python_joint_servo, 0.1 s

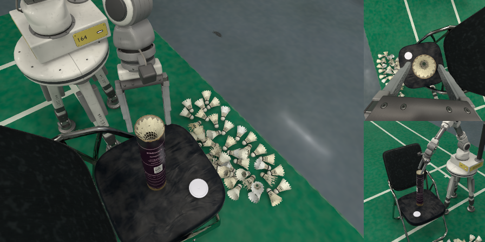R joints 7 25 19 98 150 -42 51, 586 31 813, 36 -14 -92, -37 -93 0, 74. Torso joints 58. Camera 844 -98 1280, -40 35 -85, 60 80 5
arm.servo_j([0.120, 0.432, 0.330, 1.715, 2.626, -0.726, 0.883])
arm.gripper.move(0.074)
torso.move(0.058)

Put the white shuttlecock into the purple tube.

arm.servo_j([0.125, 0.436, 0.336, 1.702, 2.636, -0.743, 0.869])
